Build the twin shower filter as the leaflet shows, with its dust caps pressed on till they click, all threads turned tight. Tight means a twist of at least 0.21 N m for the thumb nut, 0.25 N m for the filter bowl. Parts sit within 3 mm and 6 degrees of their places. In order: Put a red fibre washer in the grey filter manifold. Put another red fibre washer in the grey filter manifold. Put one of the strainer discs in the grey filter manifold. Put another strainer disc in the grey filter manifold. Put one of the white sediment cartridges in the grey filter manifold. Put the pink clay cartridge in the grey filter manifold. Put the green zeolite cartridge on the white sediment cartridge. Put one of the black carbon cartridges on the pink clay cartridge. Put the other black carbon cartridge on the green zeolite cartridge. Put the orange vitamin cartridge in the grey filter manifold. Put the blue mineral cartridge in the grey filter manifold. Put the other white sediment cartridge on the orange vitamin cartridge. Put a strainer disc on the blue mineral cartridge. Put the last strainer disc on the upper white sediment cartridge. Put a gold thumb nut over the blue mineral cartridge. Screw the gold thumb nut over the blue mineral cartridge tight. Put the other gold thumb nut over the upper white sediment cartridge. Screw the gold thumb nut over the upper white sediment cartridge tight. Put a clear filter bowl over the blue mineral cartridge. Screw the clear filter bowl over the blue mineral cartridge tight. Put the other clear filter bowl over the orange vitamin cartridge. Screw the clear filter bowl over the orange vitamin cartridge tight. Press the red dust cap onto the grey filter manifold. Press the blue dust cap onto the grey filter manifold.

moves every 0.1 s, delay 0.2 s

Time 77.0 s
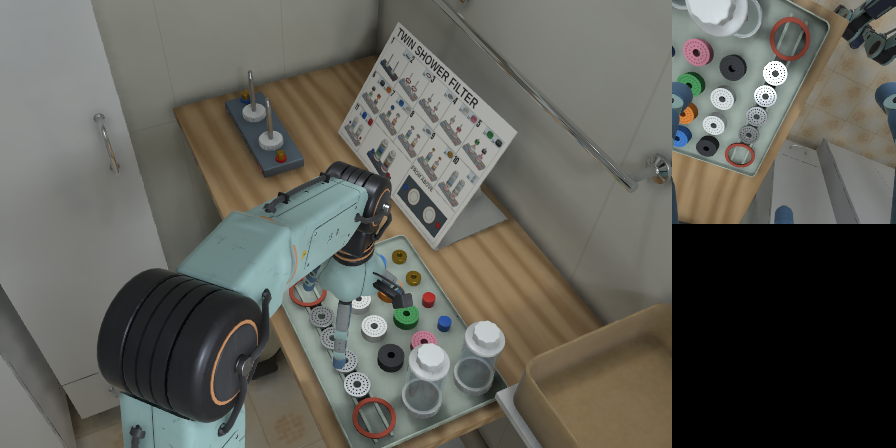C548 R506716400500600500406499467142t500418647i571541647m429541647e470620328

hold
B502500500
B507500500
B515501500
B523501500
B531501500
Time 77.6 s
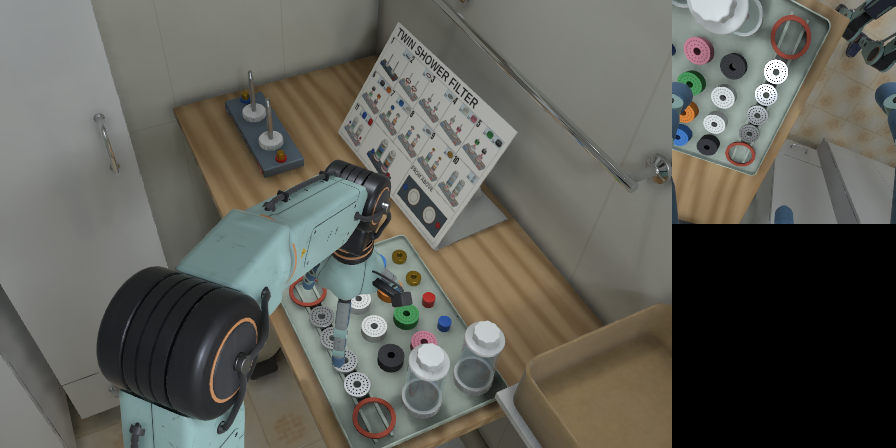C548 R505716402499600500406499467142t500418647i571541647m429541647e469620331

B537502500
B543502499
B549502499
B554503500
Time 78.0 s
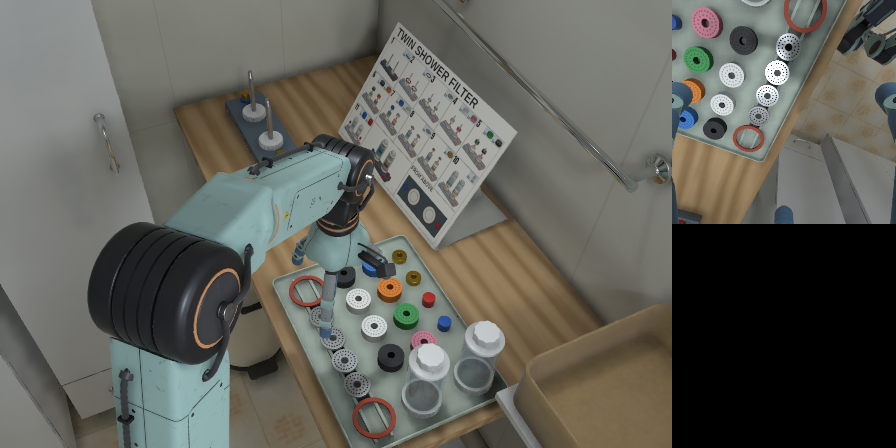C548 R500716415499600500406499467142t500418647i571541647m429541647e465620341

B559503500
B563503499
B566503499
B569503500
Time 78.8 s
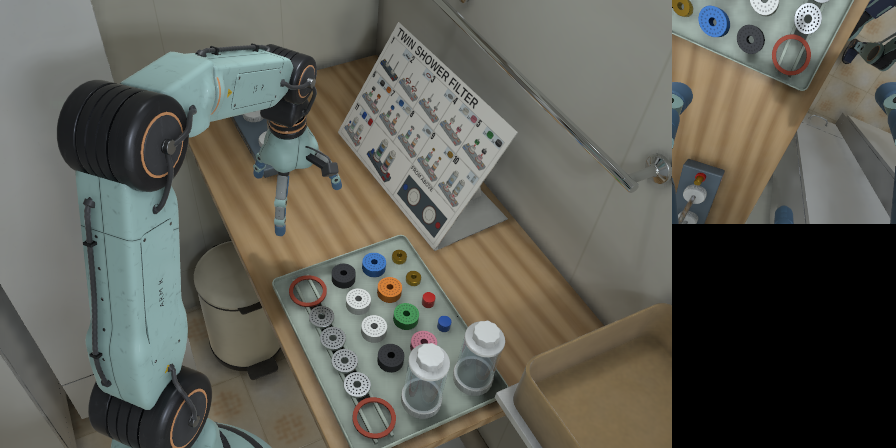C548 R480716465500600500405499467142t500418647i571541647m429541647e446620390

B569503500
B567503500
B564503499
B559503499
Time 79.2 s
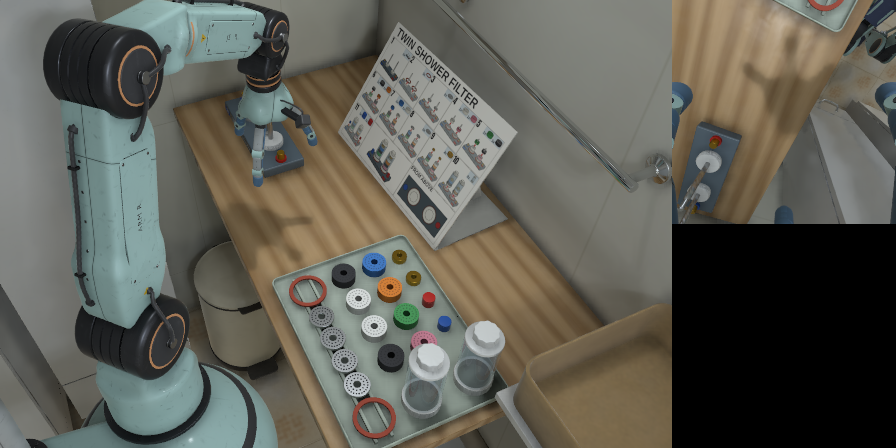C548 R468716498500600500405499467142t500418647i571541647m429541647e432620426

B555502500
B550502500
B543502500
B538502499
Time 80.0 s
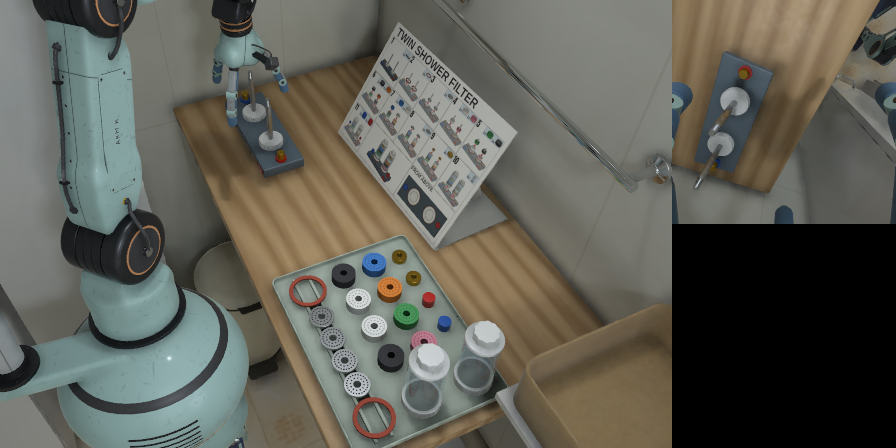C548 R454717533500600500405500468142t500418647i571541647m429541647e419620460

hold
hold
hold
hold
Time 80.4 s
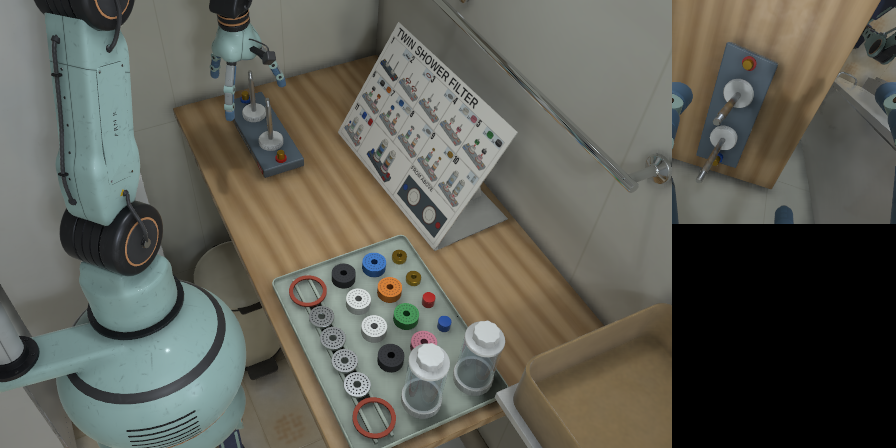C548 R453716536500600500405499468142t500418647i571541647m429541647e417620464

hold
R504502492t500511500i491495500m509495500
R509505481500502500500t500512500i490494500m510494500
R515509469500508500500t500511500i490495500m510495500
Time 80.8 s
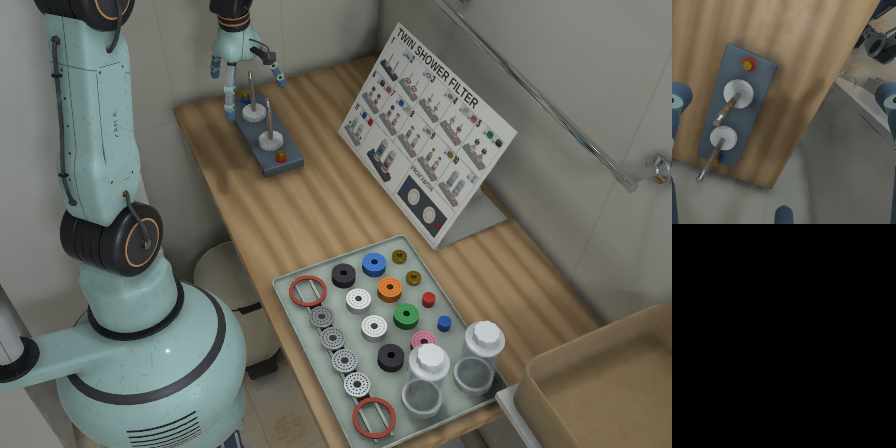C548 R454717535500600500405500468142t500418647i571541647m429541647e417620464

R519512460500515500500t500507499i491495499m509495499
R520512456500520500500t500506500i491495500m509495500
R520511454500522500500t500505500i491494500m509494500
R518510456499523500500t500506500i490494500m510494500
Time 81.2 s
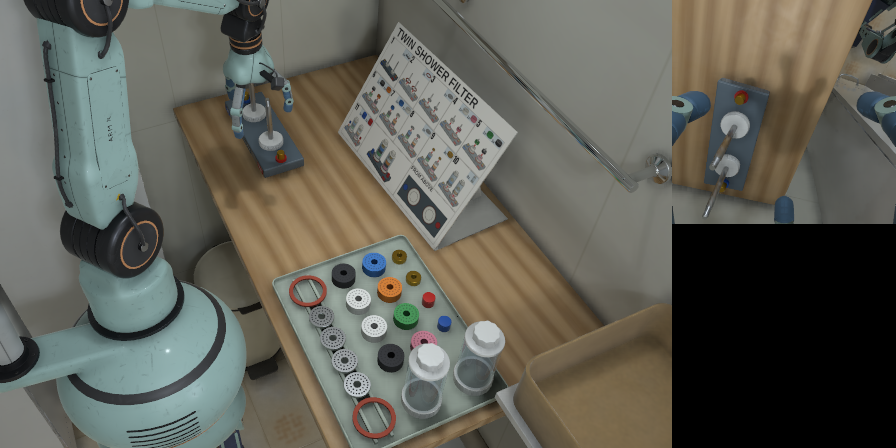C548 R462721518499600501401499487114t500433647i556532647m444532647e416618456

R515510458499523499500t500507500i490494500m510494500
R512509460499523499500t500508500i496498500m504498500
R511508461499522500500t500508500i496498500m504498500
R509508461499523500500t500508500i497499500m503499500
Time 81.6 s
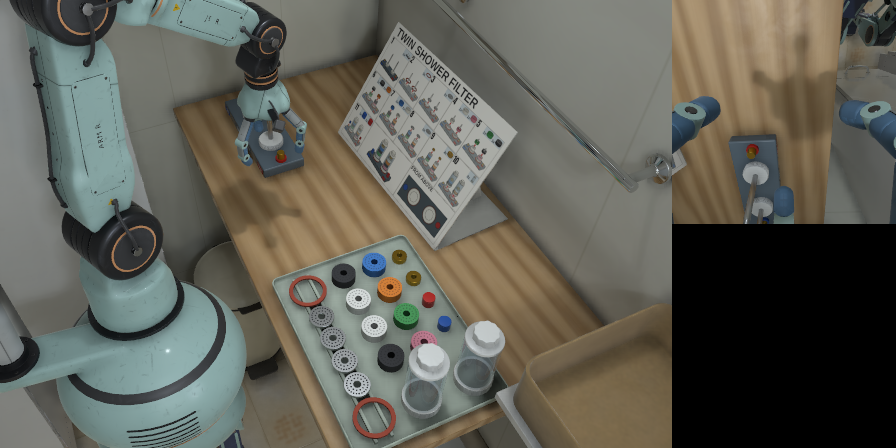C548 R468725502499600501402499518095t500440647i546527647m454527647e414617452

R508507462499523499500t500499500i495497500m505497500
R507506464499522499500t500512499i479488496m521488496
R507506465499522500500t500503500i500499500m500499500
R507506465500523500500
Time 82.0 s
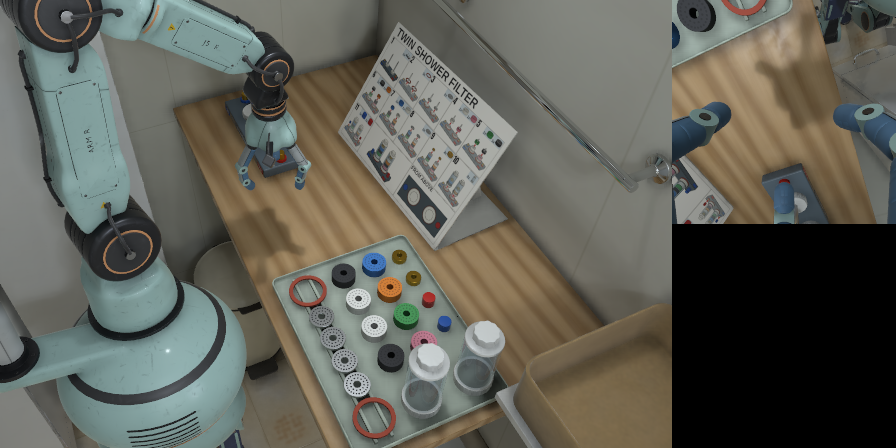C548 R472728485500600501414499550085t500446647i542525647m458525647e412616448

R506507465500523500500t500498500i510506501m490506501
R506507465499523500500
R506506466499522500500
R506507466499523500500
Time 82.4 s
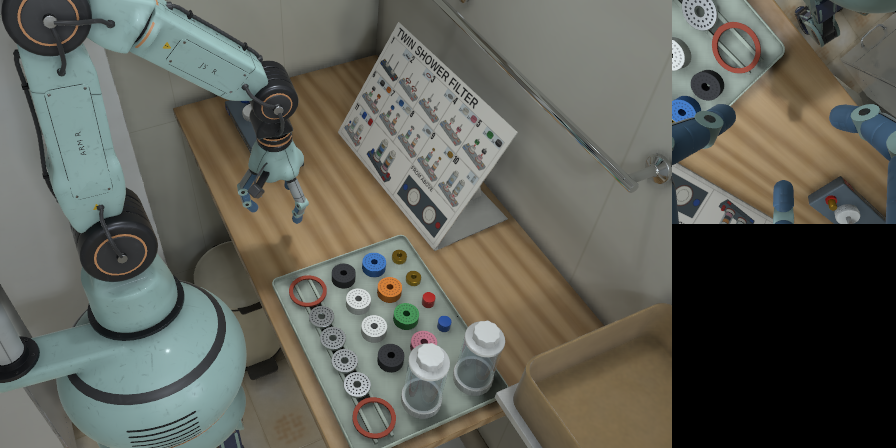C548 R475731470499600501436499577081t500451647i542524647m458524647e410616446

R507507466499523500500
R508507467499522500500
R508507467499523500500
R509507466499523500500
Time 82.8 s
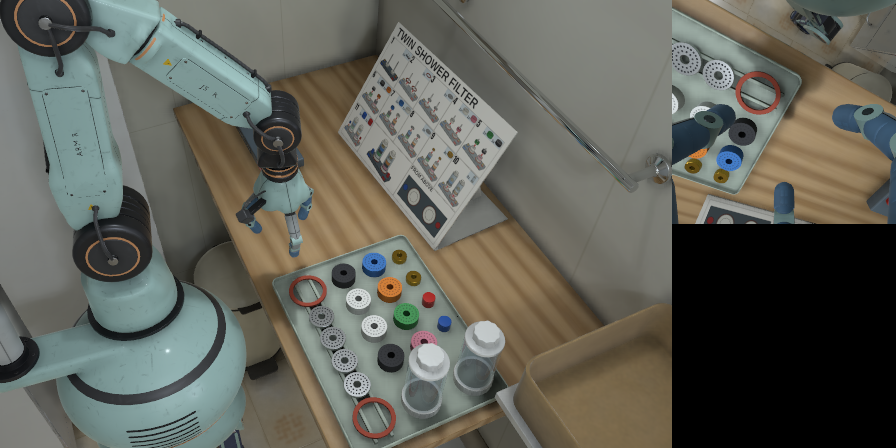C548 R478734455499600501466499594083t500451647i543525646m457525646e412616446

R510507467499522499500
R511508466499523499500
R511509467499523500500
R513509467499523500500
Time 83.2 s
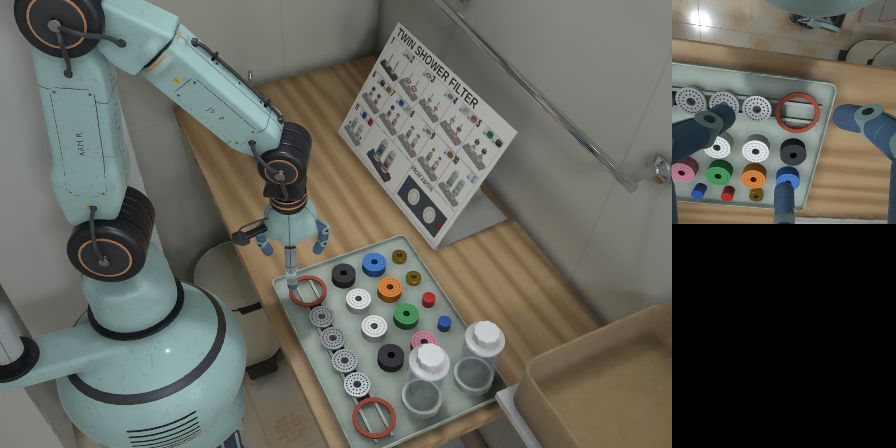C548 R483737440500600501500499600083t500451646i543525646m457525646e418616446

R514509467499522500500
R516509465499523500500
R517510466499523500500
R519511466499523500500
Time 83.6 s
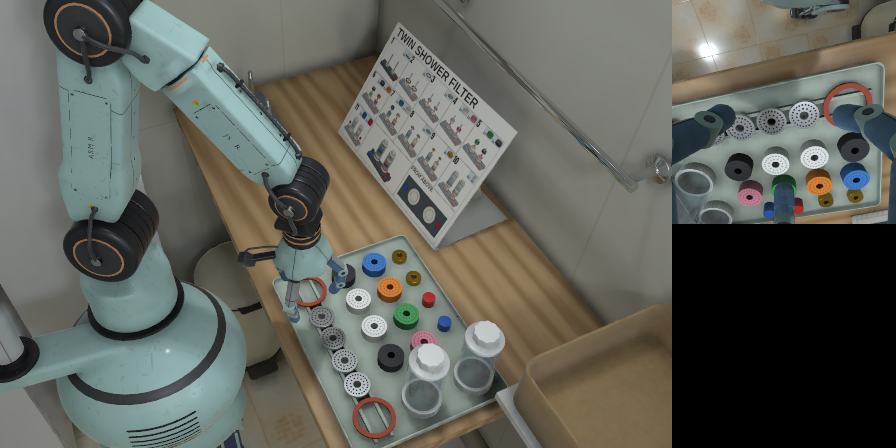C548 R488741426500600501534499594083t500451646i543525646m457525646e428617443

R521512465499523500500
R523512465499522500500
R525513464499523499500
R528515463499523499500
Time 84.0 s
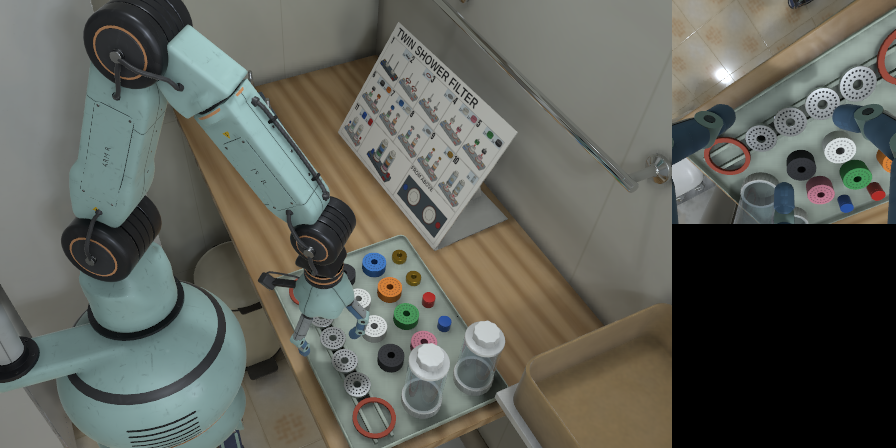C548 R497746411499600500565500576083t500451646i543525646m457525646e441620435

R531516463500522500500
R531516467500518500500
R527514472499513499500
R521511480499507499500
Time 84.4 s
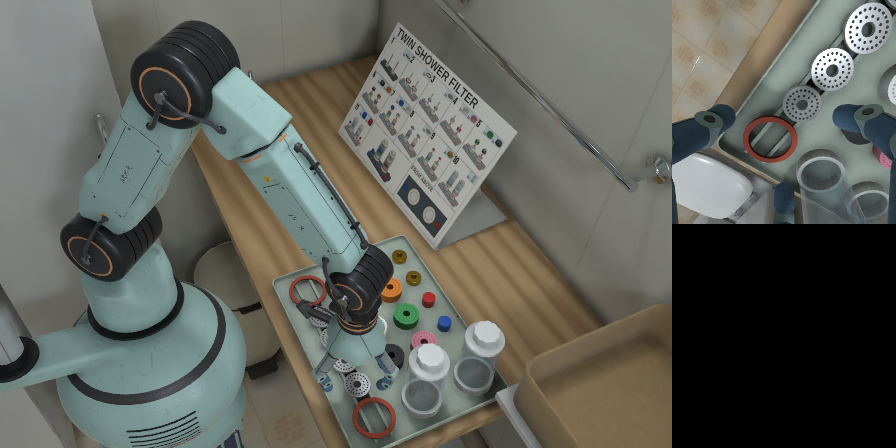C548 R510753395499600501586500551083t500451646i543525646m457525646e456626425

R513508489
R506505495
hold
hold
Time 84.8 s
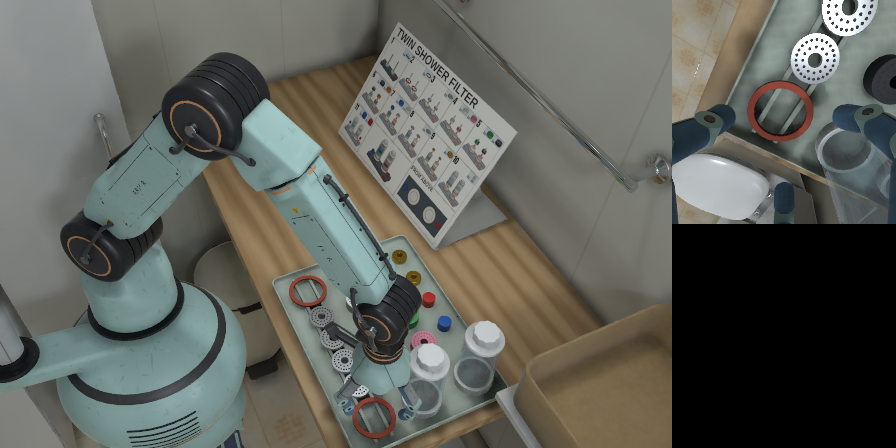C548 R518758387500600500590500543083t500451646i543525646m457525646e465633418

hold
R499508501
R498516502
R498518502
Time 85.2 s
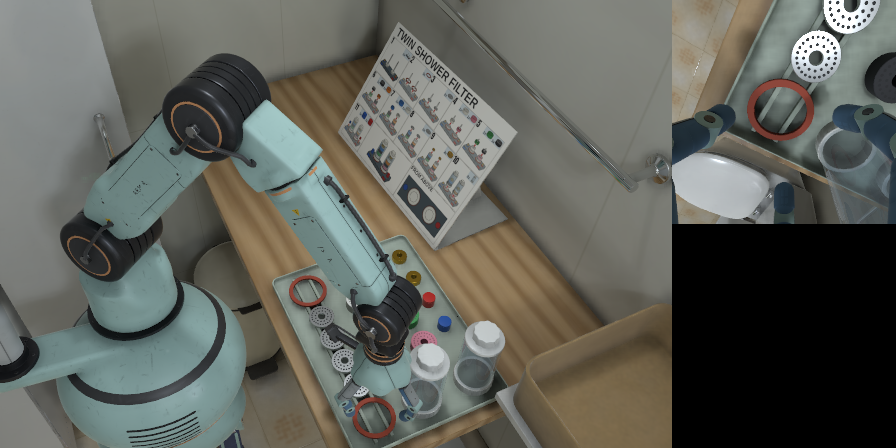C548 R518758387500600500590500543083t500451646i543525646m457525646e465633418

R499515501
R499509501
hold
R500500500
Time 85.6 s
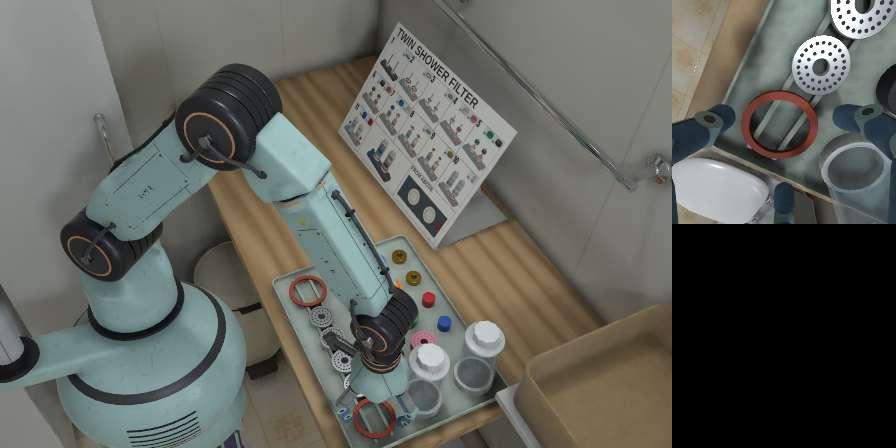C548 R517765388500600500590500543083t500451646i543525646m457525646e469636416

hold
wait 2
R500505500
R500510500
R500513500
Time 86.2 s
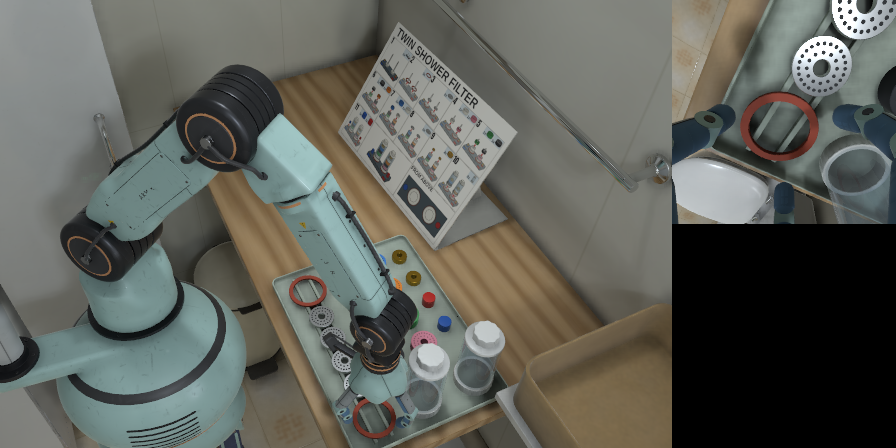C548 R517766388500600500590500543083t500451646i543525646m457525646e469636416

R500513500
R500512500
R500510500
hold
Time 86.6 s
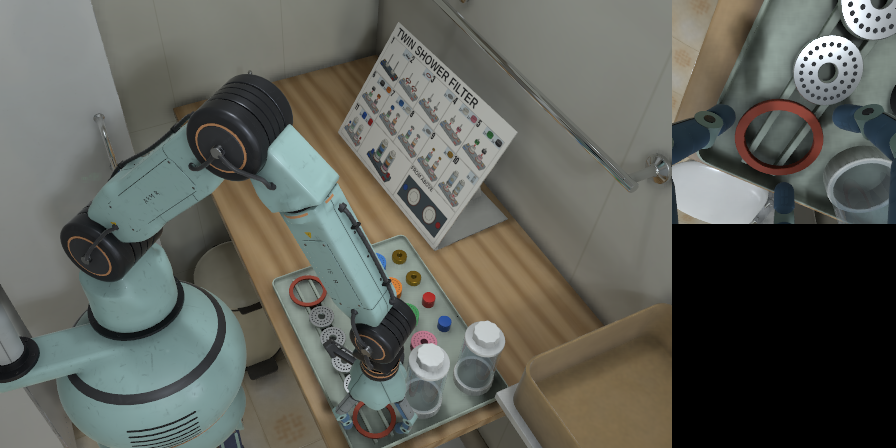C548 R517771388500600500590500543083t500451646i543525646m457525646e472639415

R500501500
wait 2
Rt500505500i496497500m504497500
hold
Rt500505500i496497500m504497500
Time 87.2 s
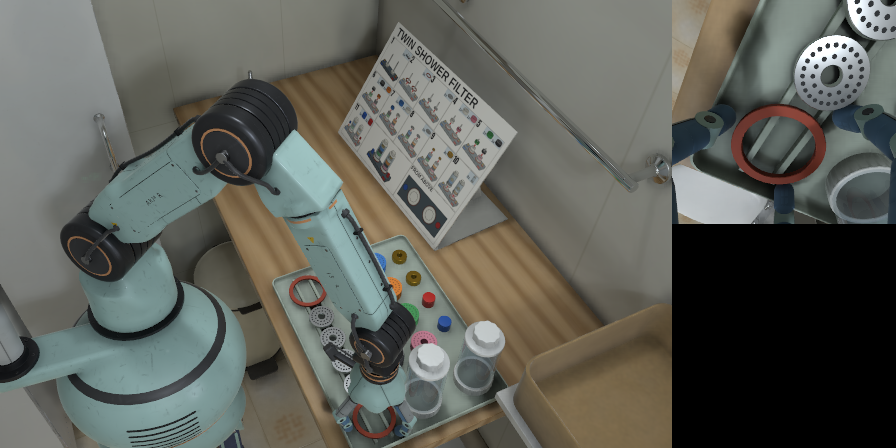C548 R518773388500600500590500543082t500451646i543525646m457525646e473640415

Rt500505500i496498500m504498500
Rt500499500i496498500m500500501
Rt500499500i496497500m499500500
Ri496497500m499500500
Ri496497500
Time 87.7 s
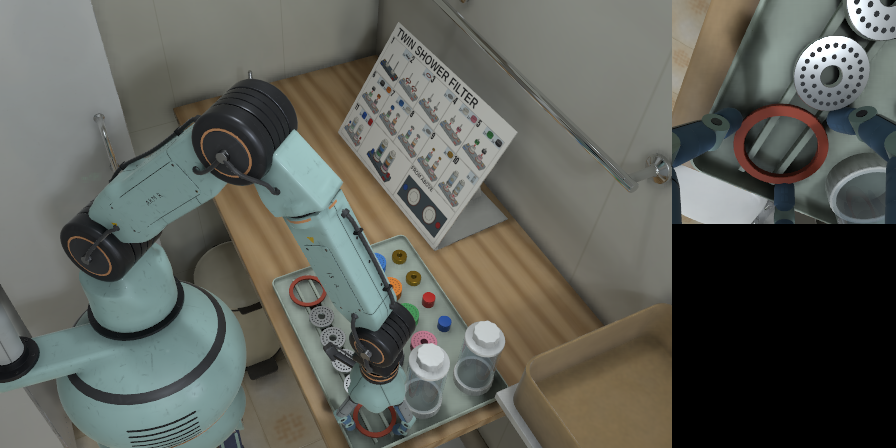C548 R517773388500600500590500543073t500456647i538523647m461523647e473640415

Ri496497500
Rt500501500i499499500m501499500
Rt500505499i495496499m506496499
Rt500507499i493495498m508495498
Ri492495498m508495499
Rt500506499i493494498
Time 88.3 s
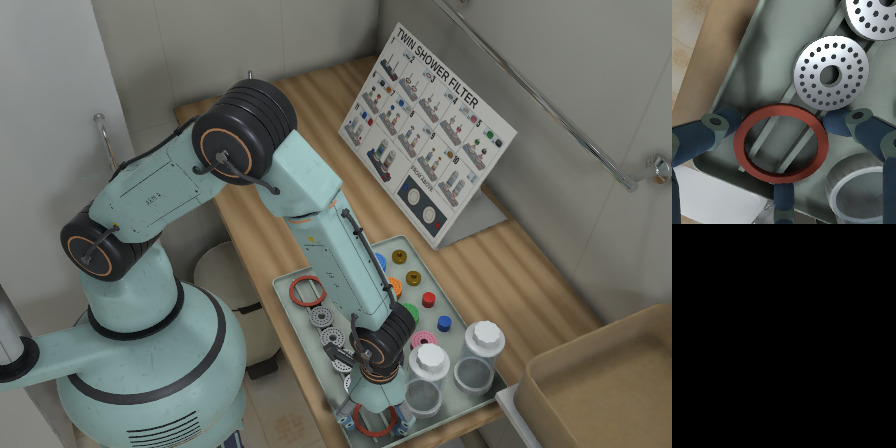C548 R518773388500600500590500543071t500456646i536522647m461523647e473640415

Ri493495499
hold
hold
R500494500
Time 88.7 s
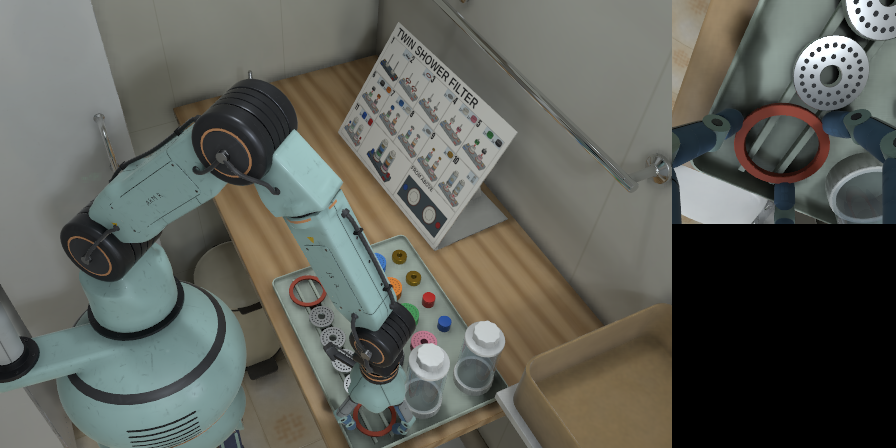C548 R518773388500600500590500543069t500457646i534521646m462523647e473640415

R499488501
R493486510
R486486520
R480483531500498500500
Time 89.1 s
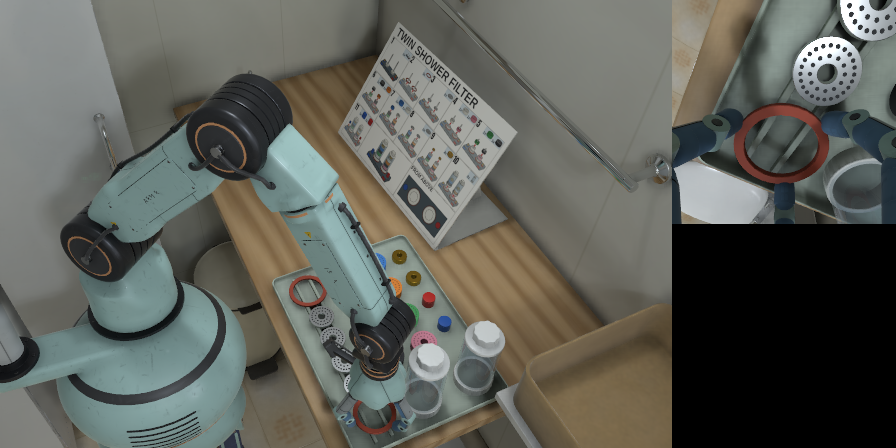C548 R517769389500600500590500543068t500457646i534521646m462523647e472638415

R475481539500495500500
R473482543500494500500
R473482546500493501500i494496499m507494499
R474483547501493501500
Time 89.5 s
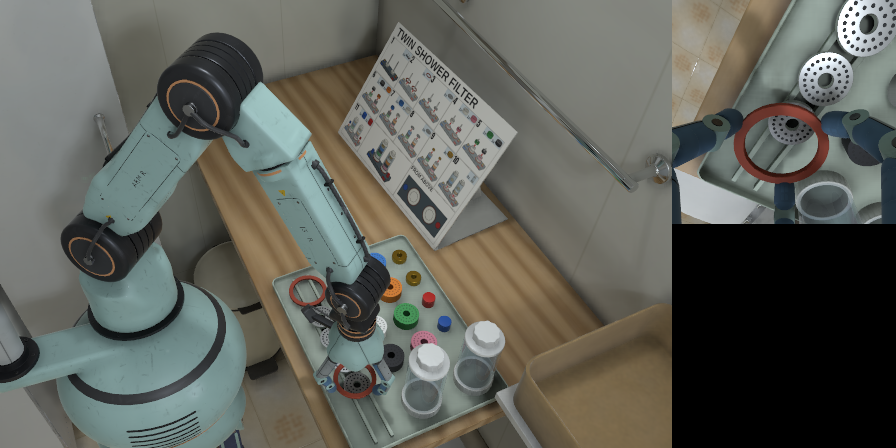C548 R507762403500600499588500547068t500457646i534520646m462523647e463630424

R476484547501493500500
R477484547501492500500
R477485549501491501500
R479486549501491501500
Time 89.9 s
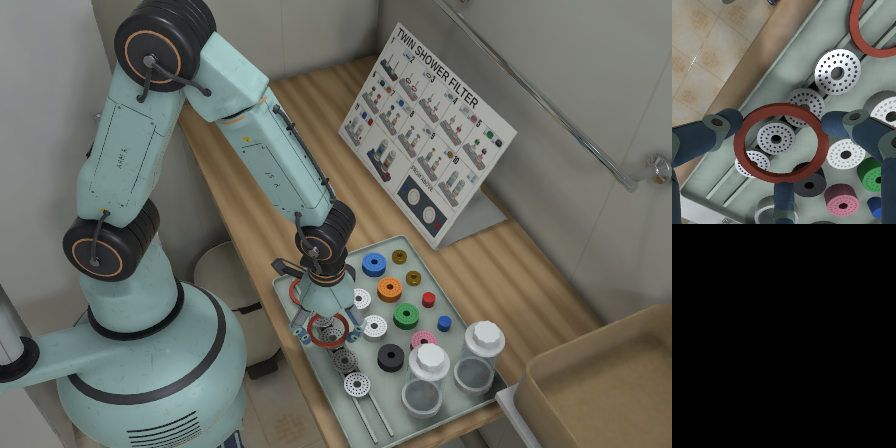C548 R496755423501600499583500556068t500457646i534520646m462522647e449622438

R481487550501491501500
R482488551501491501500
R483489553501491500500
R484490552501491500500
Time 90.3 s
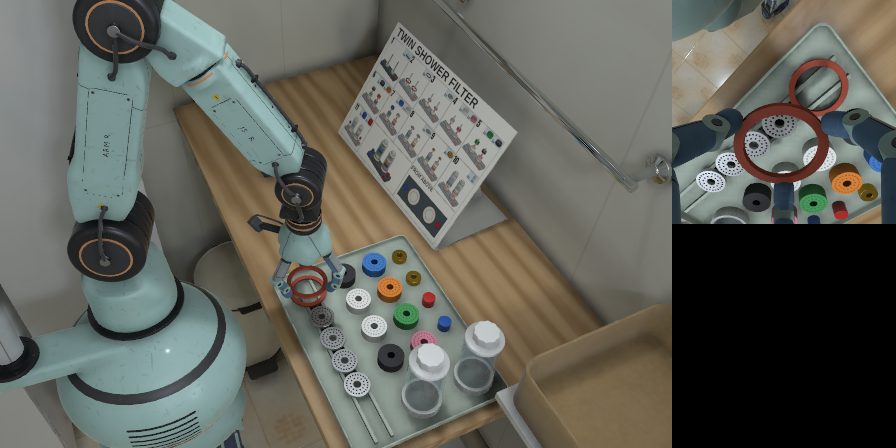C548 R487749444500600499575500567068t500457646i534520646m462522647e434618447

R485490553501490501500
R487490554501489501500
R487491555501490501500
R488491554501490500500
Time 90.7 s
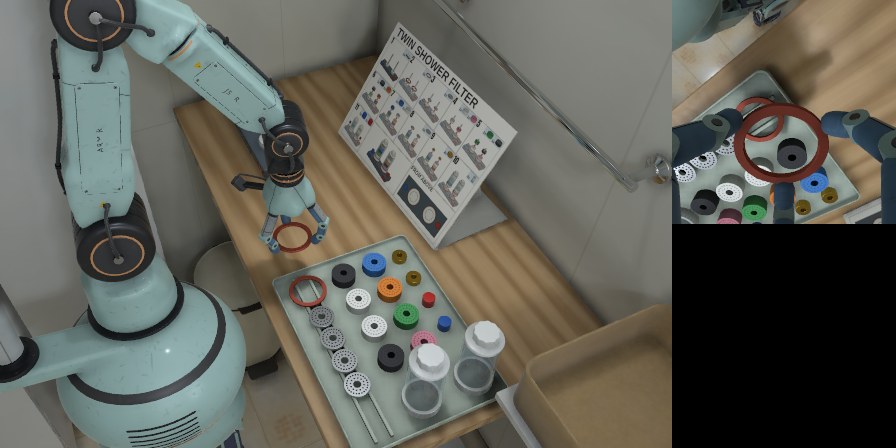C548 R479744467500600499564501577068t500457646i534520646m462522647e423617451

R488491555502490500500
R489492555502490501500
R489492554501490501500
R489492555501490501500
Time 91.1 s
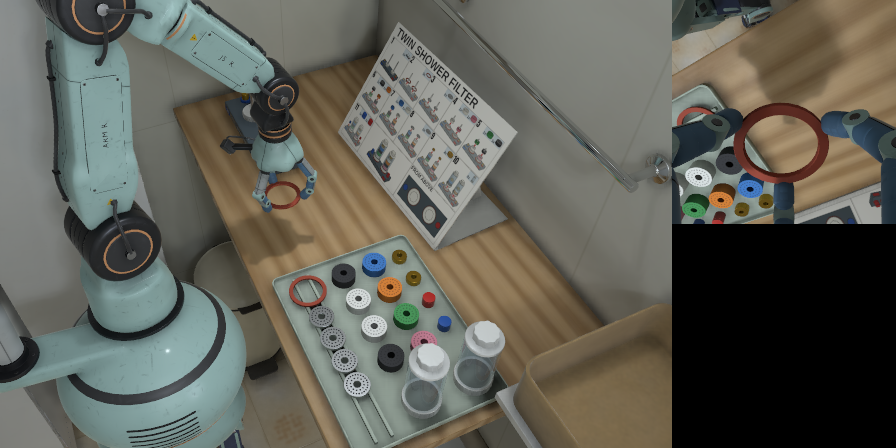C548 R473740490501600499552500585068t500457646i534520646m462522647e420618455

R489492555501490500500
R489492555501490500500
R489492555501491501500
R489492554501491501500
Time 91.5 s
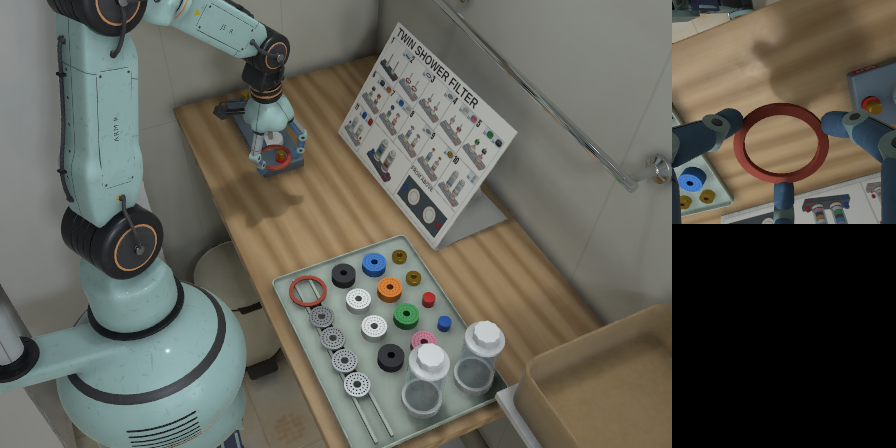C548 R468737513501600499539501592068t500457646i534520646m462522647e422620462

R488492555501491500500
R488492555501492500500m506494499
R488492554501492500500
R487492553501492500500
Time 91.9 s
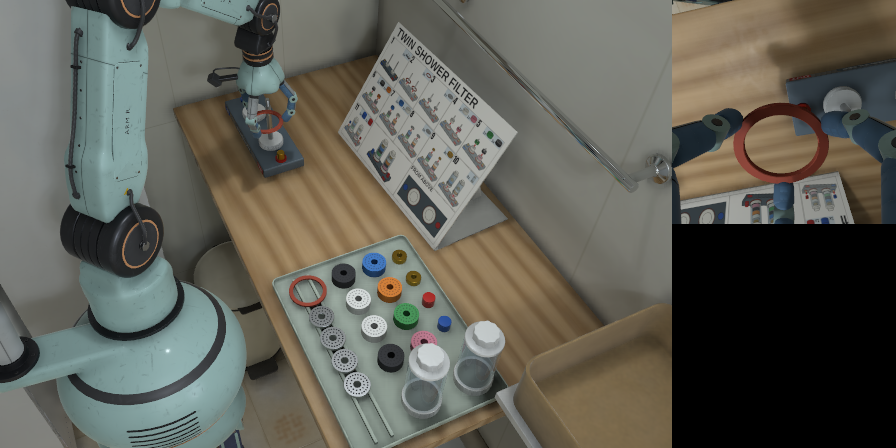C548 R462733539500600499525501597068t500457646i534520646m462522647e424625475

R487492553501493500500
R486492553501493501500
R486492551500494501500
R487493547501496500500
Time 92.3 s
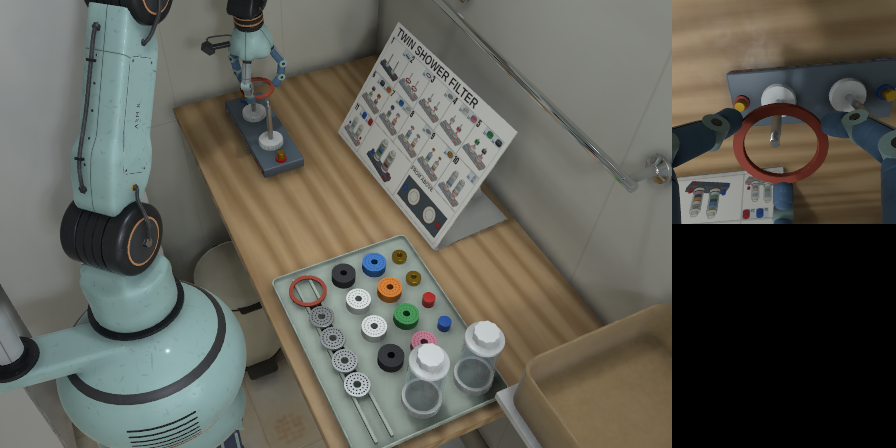C548 R457730560500600499515500599068t500457646i534520646m462521647e425631485

R489495540501497500500
R492496529501498500500
R495499519i495495499
R497500509
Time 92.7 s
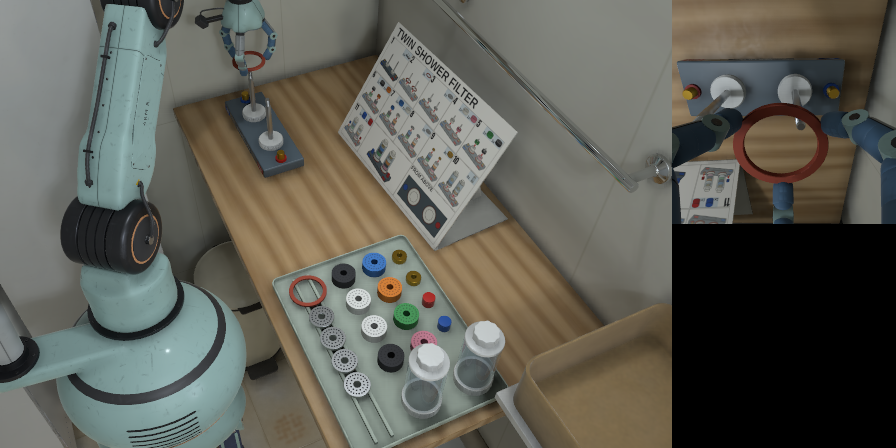C548 R451727579500600499509501600068t500457646i534520646m462521647e426641497

hold
hold
hold
R501506500
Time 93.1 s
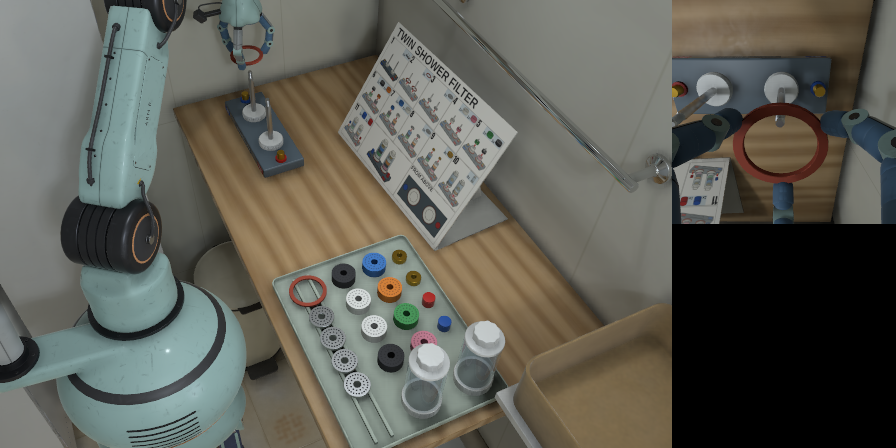C548 R450727582500600500508500600069t500456646i534520646m462521647e426645501

R502513500
R502517500
R501519500500500501500
R500521500
